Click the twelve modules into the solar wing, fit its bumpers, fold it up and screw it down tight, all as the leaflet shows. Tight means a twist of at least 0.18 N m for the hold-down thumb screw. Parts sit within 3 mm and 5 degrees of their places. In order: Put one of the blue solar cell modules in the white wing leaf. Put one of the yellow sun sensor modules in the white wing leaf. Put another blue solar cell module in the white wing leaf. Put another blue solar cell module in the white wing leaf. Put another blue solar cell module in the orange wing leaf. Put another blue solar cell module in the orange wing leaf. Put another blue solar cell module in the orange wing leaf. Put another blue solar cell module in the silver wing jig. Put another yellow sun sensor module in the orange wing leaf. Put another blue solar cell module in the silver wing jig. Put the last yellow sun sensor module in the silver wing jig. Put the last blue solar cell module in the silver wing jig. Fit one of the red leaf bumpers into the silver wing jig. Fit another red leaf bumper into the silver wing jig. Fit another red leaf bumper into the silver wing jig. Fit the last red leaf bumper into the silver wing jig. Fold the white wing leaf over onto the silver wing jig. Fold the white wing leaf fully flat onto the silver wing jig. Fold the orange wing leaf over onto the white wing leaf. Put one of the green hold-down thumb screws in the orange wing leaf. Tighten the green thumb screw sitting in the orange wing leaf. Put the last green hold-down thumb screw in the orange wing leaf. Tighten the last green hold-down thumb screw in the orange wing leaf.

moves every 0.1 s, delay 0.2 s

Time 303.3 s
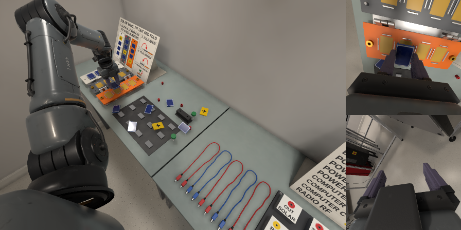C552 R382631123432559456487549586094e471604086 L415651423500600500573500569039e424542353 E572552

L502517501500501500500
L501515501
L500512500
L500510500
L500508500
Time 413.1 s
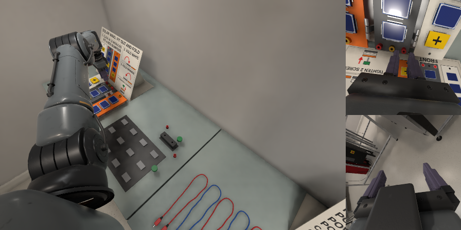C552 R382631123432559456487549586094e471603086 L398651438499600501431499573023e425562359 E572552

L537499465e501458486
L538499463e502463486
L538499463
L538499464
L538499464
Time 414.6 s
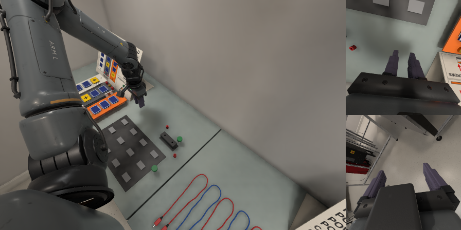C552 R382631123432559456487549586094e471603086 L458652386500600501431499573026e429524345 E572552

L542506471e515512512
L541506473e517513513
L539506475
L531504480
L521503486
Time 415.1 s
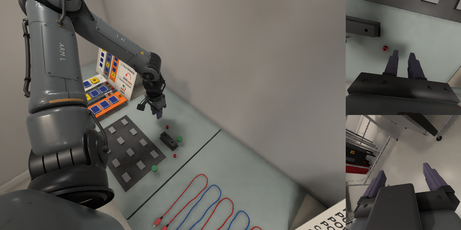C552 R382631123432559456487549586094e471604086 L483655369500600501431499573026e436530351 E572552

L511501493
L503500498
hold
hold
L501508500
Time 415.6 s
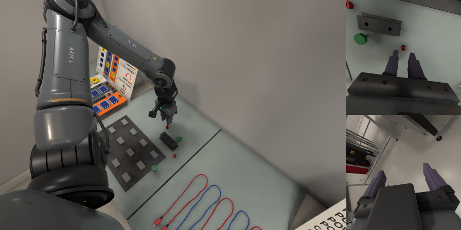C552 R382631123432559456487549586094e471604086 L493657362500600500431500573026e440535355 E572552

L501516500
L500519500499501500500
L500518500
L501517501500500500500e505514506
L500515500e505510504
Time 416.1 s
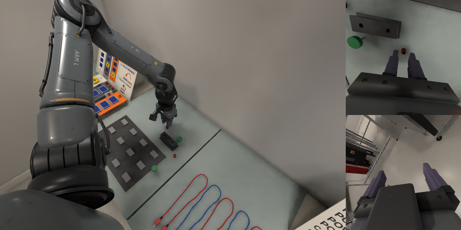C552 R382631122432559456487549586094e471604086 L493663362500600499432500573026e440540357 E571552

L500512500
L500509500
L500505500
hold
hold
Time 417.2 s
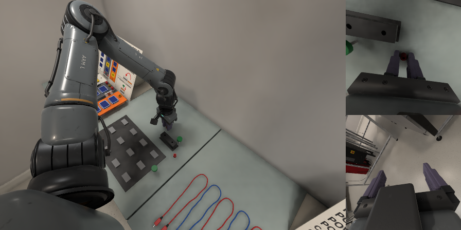C552 R382631123432559456487549586094e471603086 L493670362500600500432500573015e442546359 E572552

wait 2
L500490500
L499479500
L494473502500499500500
L485473503500498500500
L471479505500497500500
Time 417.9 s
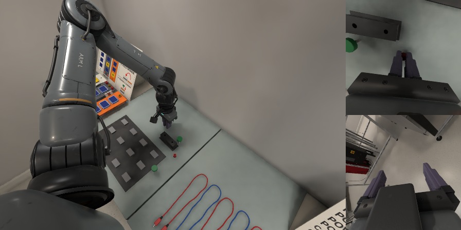C552 R382631122432559456487549586094e471603086 L493665362500600500432500573012e441542358 E572552

L458486507500495500500e481469479
L451491508500494500500
L449493508500494501500
L449495508499494501500
L449495509500494500500
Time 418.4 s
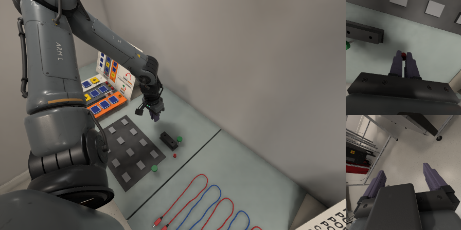C552 R382631122432559456487549586094e471603086 L476655366500600500427500568012e432527348 E572552

L449494509500494500500
L449494509500494500500e489487483
L449495509500494500500
L449495508500494500500
L449496508500494501500
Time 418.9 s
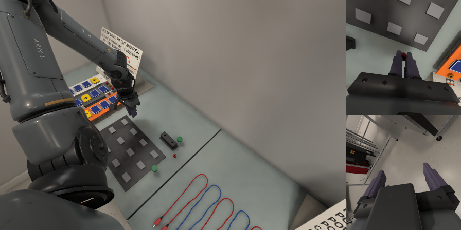C552 R382631122432559456487549586094e471603086 L448652370500600500419500559012e423518338 E572552

L449497509500494501500
L449498509500494500500
L449498509500494500500
L449499509501494500500
L449500509501494500500
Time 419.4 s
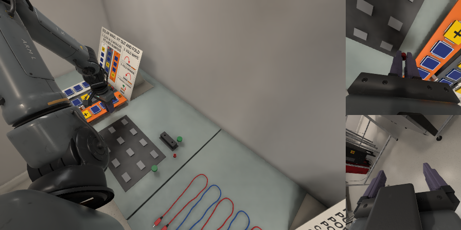C552 R382631122432559456487549586094e471603086 L420650375500600499413500550012e416517332 E572552

L449501508500494501500
L449501508500495501500e491511504
L449501509500495500500e490513504
L449501509500494500500
L451501508500494500500
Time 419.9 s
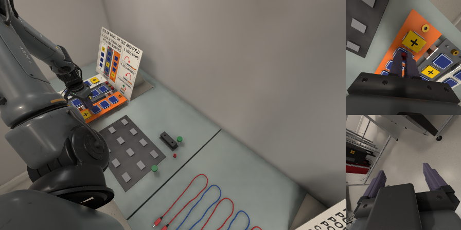C552 R382631122432559456487549586094e471603086 L392650380500600500408500540012e410521332 E572552

L455501507500495501500
L464502506501496501500
L476502505501497500500
L488501502
L496501501
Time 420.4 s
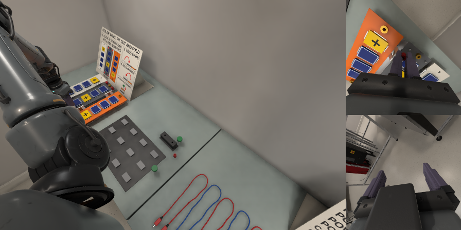C552 R382631123432559456487549586094e471603086 L367651384500600500405500531012e403530333 E572552

hold
hold
L500506499
L499512498
L500514498
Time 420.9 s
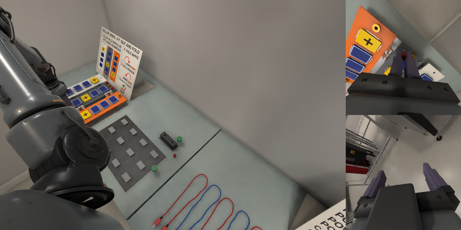C552 R382631123432559456487549586094e471603086 L363651384500600500404500529012e401532333 E571552

L500511499
L500508500
L499507500
L499506500
L500505500
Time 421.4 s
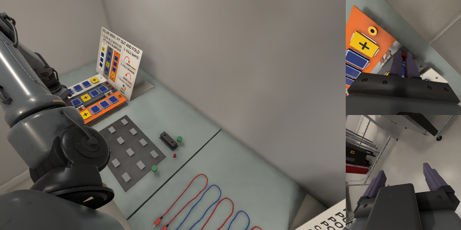C552 R382631123432559456487549586094e471603086 L363657384500600500404500529012e400536335 E572552

L501503500
hold
L500500500
hold
L500500500500500500511
hold
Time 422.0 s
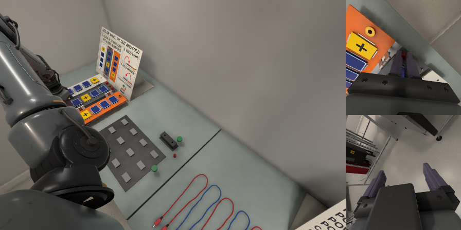C552 R382631123432559456487549586094e471603086 L363660384500600500404500529012e399537335 E572552

hold
hold
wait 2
L500498500
L501490500
L504481499500501500500
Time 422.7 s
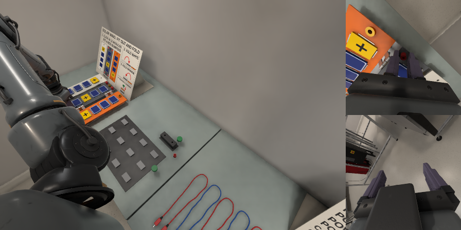C552 R382631123432559456487549586094e471603086 L363660384500600500404500529023e399537335 E572552

L516479495499507500500
L531483491499513500503e519473497
L543491487500516500500e521474498
L549496485500518499500e521476497
L550498484500519499500
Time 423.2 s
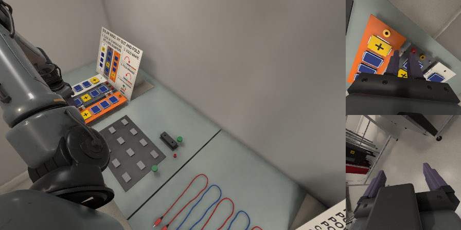C552 R382631123432559456487549586094e471604086 L373651381499600500409499542023e404528333 E572552

L549499484500520500503
L550499485500522500500
L550499485499523499500
L550500485499523499500
L550501485500522500500
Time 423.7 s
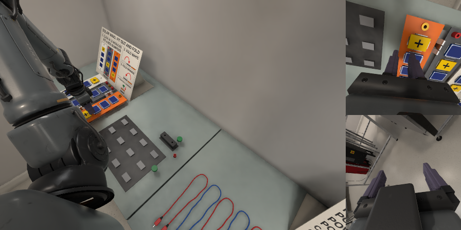C552 R382631123432559456487549586094e471604086 L397650373499600500429499570026e416517332 E572552

L550502484500521500500
L550502484500519500500
L549502485500518499500
L549502485499517499500
L550503485499516500500e518499507
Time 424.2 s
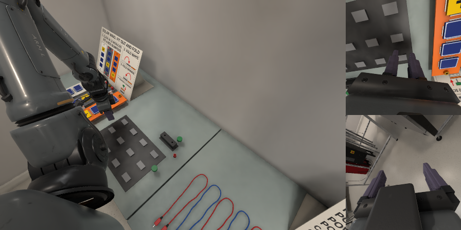C552 R382631123432559456487549586094e471604086 L428651364499600500466500594026e426511332 E572552

L550503485500516500500e519501509
L550504484500516500500e508506510
L549504484500517500500e492515513
L549503485500518499500e492520516
L550503485500519499500e506518519
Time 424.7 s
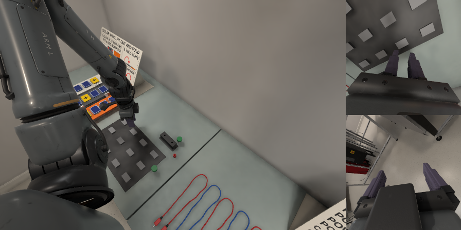C552 R382631123432559456487549586094e471604086 L455653356499600500497500600026e433512336 E571552

L550504485500519500500
L550504485500519500500
L550503485500519500500
L550503485500519500500e533518518
L550503485500519500500e539515514
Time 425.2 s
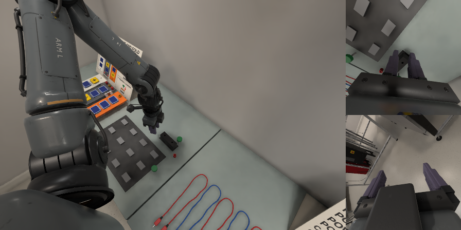C552 R382631123432559456487549586094e471604086 L480654348500600500529500596026e438522346 E571552

L550503485500520500500e543512509
L549503486499519499500e545507502
L546503486499517499500
L536502488500514499500
L525501492500510499500
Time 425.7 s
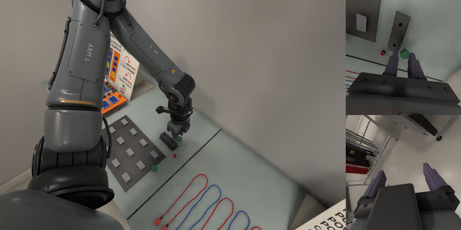C552 R382631123432559456487549586094e471604086 L509656339499600500564501577026e459530352 E572552

L513500496
L504500499500501500500
hold
hold
B499499500
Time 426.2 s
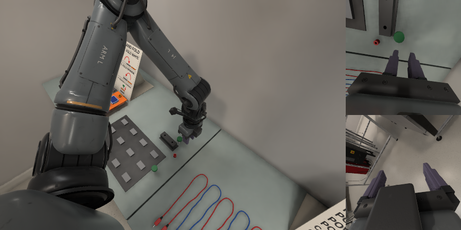C552 R382631123432559456487549586094e471603086 L518657336499600500573501568026e472530350 E572552

B491496500
B477490500
B465484500
B461482500
B466484500
B479490500
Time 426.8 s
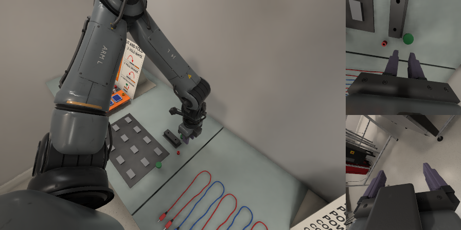C551 R383631123432559456487549586094e471603086 L519656337500600500573500568026e471530350 E571552

hold
hold
hold
hold
hold
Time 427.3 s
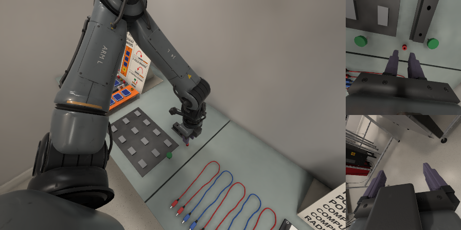C552 R382631123432559456487549586094e471604086 L518657336500600500573500569026e472530350 E572552

hold
hold
hold
hold
L499508500
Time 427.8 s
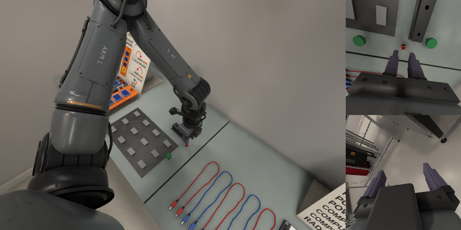C552 R382631122432559456487549586094e471603086 L518657336500600500573500568026e472530350 E572552

L498516501
L498518500
L499518500
L500517500
L500515500
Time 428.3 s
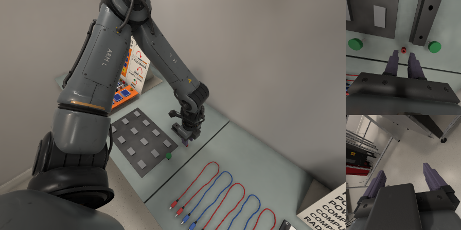C552 R382631123432559456487549586094e471603086 L518662336499600500573501569026e474533352 E571552

L500512500
L500509500
hold
hold
L500500500500500500474
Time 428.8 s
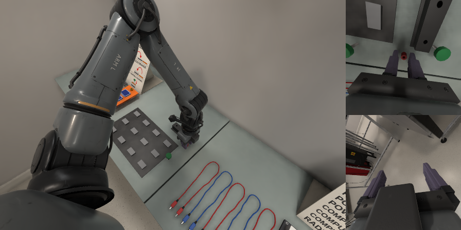C552 R382631123432559456487549586094e471603086 L518670336500600500573501569026e478538353 E572552

hold
hold
hold
hold
hold
hold
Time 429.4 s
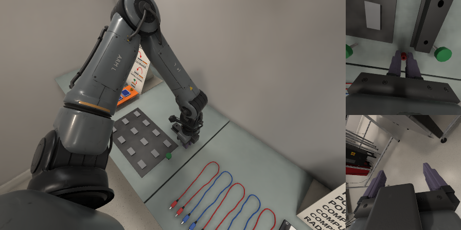C552 R382631123432559456487549586094e471603086 L518670336500600500573501569013e478539353 E572552

hold
L500490500
L499479501
L493473503500497500500
L486473507500493500500e471483498
L473480514500486500500e460488501
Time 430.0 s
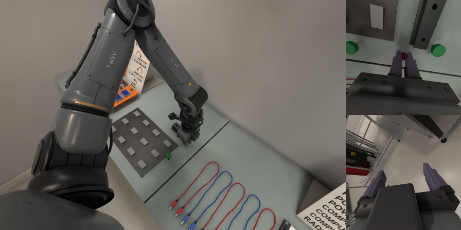C552 R382631122432559456487549586094e471603086 L517664337500600500572500569013e475536353 E572552

L460487520500481500500
L454493522500478500500
L453496522500477501500e453494496
L453497522500476501500e462487489
L453496522500476501500e467483484
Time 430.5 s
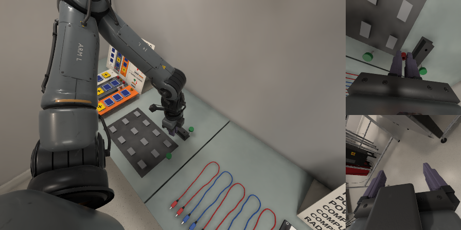C552 R382631123432559456487549586094e471603086 L498655346500600500547500588013e451531353 E572552

L452496523500477500500e471483482
L452496523501477500500
L452496523501476501500
L453496523500476501500
L453496524500477500500
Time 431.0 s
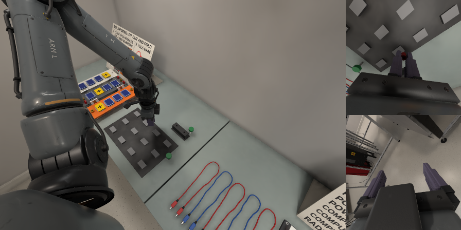C552 R382631122432559456487549586094e471603086 L475653357500600500508500600013e433523345 E572552

L453496523500477500500
L452496523500476500500
L453496523500475500500
L453497523500473501500
L453497524501473501500
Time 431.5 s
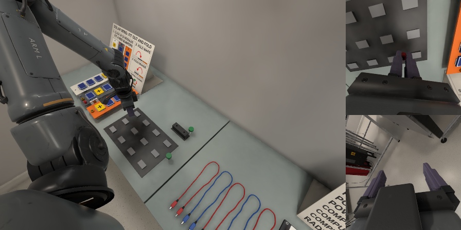C552 R382631122432559456487549586094e471603086 L446651371500600500459500591012e422518337 E572552

L452498524501474500500
L452499523500475500500
L453499523500477500500
L453499523500478501500e491510503
L453500523500479501500e492512505
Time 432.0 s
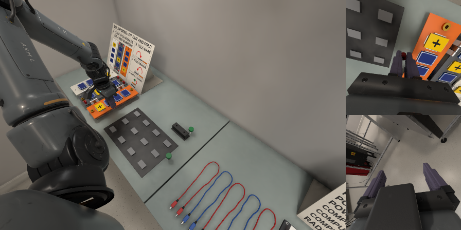C552 R382631122432559456487549586094e471603086 L420650384500600500421500561012e414521334 E572552

L453501523501480500500e490516506
L453501523501480500500
L453501523500479500500
L453501523500477500500
L453501523501477501500
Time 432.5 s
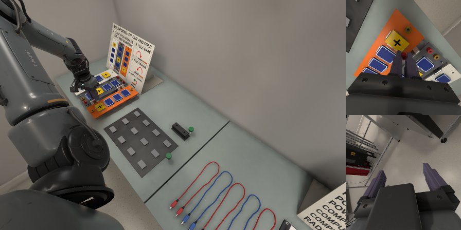C552 R382631122432559456487549586094e471603086 L394650396500600500403500525012e408528337 E572552

L454501522501479501500
L458502521500481501500
L469502516500485500500
L480502510501489500500
L490502504501493501500
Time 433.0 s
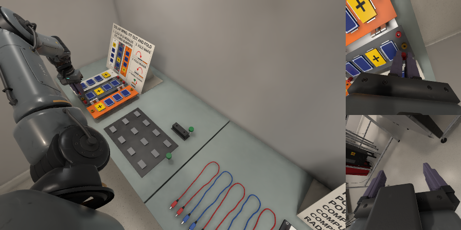C552 R382631122432559456487549586094e471603086 L372651407500600500401500488012e404544342 E572552

L497501501
hold
hold
L500506501
L499512502500500499500
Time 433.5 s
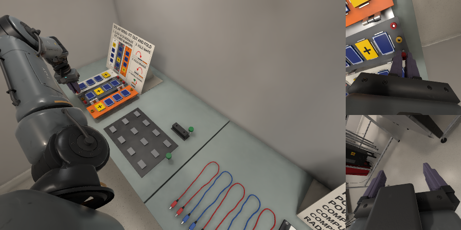C552 R382631123432559456487549586094e471603086 L366651410499600500403500477012e403549344 E571552

L500514501
L500511500
L500508500
L500507500
L500506500
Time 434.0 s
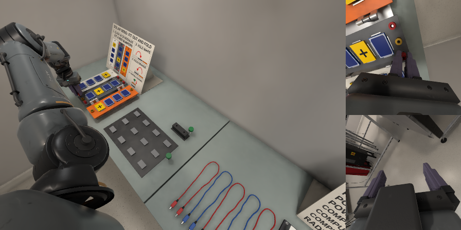C552 R382631123432559456487549586094e471603086 L366657410500600500403500477012e402553345 E572552

L500505500
L500503500
hold
hold
L500500500500500500511
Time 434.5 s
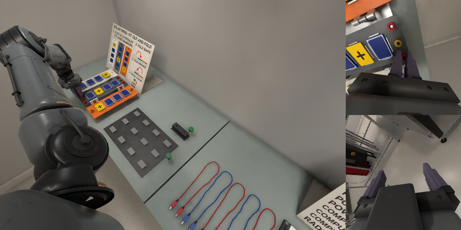C552 R382631122432559456487549586094e471603086 L366660410500600500403500477012e402555345 E572552

hold
hold
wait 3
L500499500
L500491501
L503482502500500499523
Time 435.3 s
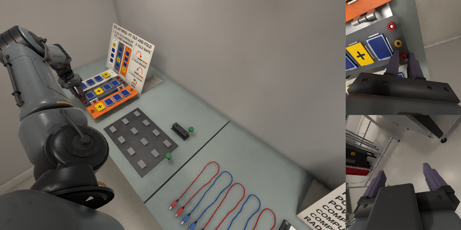C552 R382631123432559456487549586094e471603086 L366660410500600500403500477023e402555345 E572552

L512479509504499495500
L524482516509497490500
L534488522512495486500
L540493527514495483500
L544496530516495481500e479512484
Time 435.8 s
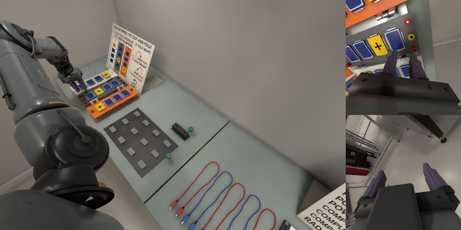C552 R382631123432559456487549586094e471603086 L373651415510599510404512475039e400550342 E571552

L545497530516494480500e480517485
L545498530515494481500
L544498529513495482500
L541498528511496484500
L538499526510497486500
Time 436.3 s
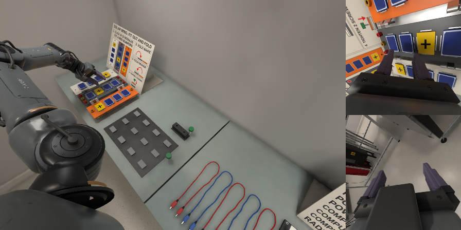C552 R382631122432559456487549586094e471603086 L397649432540583538418551474046e390557334 E572552

L530499520508498489500
L520500513505498493500
L510500506503499497500
L503500502
hold
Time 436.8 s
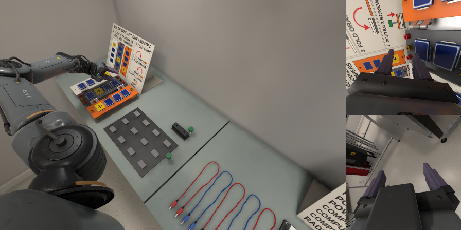C552 R382631122432559456487549586094e471603086 L413648442553568550431569479046e388570334 E571552

hold
B501500501
B503501508
B507502522
B513503538
B518504551
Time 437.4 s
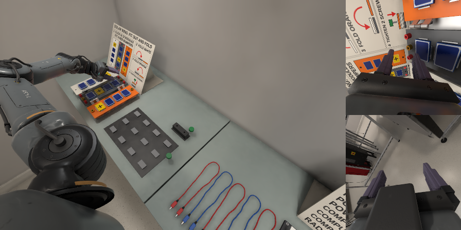C552 R382631122432559456487549586094e471603086 L414648442553567551432570479046e388570334 E572552

B521505561
B522506567
B523507570
B523507568
B521506562
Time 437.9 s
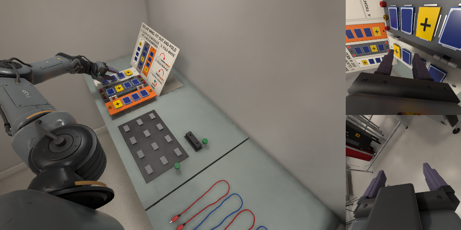C552 R382631122432559456487549586094e475603087 L414648442553567551432570479046e385570333 E571552

B518504554
B514503542
B509502527
B504501512
hold
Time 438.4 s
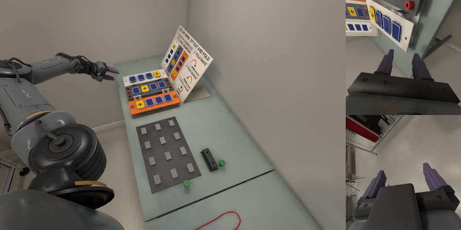C552 R383631123432559456487549586094e471603086 L414648442554567551432570479046e387571334 E571552

hold
hold
hold
hold
L504506505
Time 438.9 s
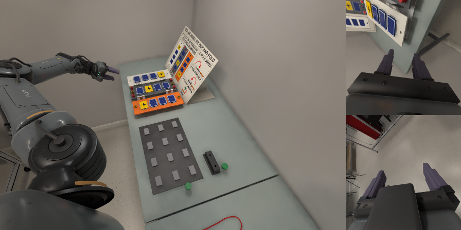C552 R382631122432559456487549586094e471603086 L414648442553567551432570479046e388570334 E572552

L508514511
L514521516500499500500
L516525519e519526517
L515521517501499500500e517525515
L514516513e515519511
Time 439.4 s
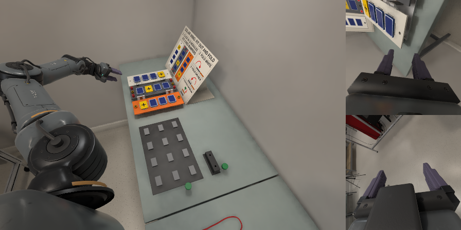C552 R382631123432559456487549586094e471603086 L417654447553567551432570479046e392575338 E572552

L513510509e512511507
L513505507
L514502506
L514501505
L515501504
